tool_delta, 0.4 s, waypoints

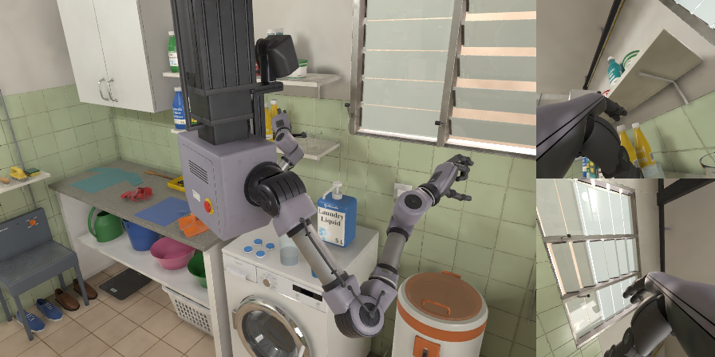R 547 462 1028, 95 26 16, 12 -81 57, 84, tips 15 -3 124, 25 96 126, 5 96 125, -11 40 66, -27 38 59. L 62 468 1762, 12 40 91, 25 87 -42, 96, tips 15 12 123, 26 -105 124, 5 -106 125, -11 -40 66, -27 -38 59. Base. Camera 1922, -2 39 92, 100 5 0

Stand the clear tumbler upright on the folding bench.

R502471515523510544501t500500500i500500500m500500500r500500501l500500500 L512562527466505441500t500500500i500500500m500500500r500500500l500500500
